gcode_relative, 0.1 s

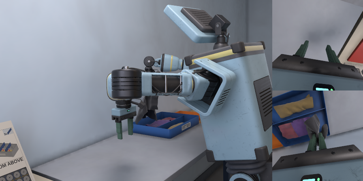R 602 -234 248, 0 5 -100, 3 100 5, 9. L 338 341 174, 0 0 -100, 1 100 0, 60. Base. Camera -451 1272 534, 60 -78 -14, -79 -60 -5

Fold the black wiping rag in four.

T1 G91 G1 X-3.1 Y7.1 Z6.5 A-1.1 B0.0 C0.0 S4.6
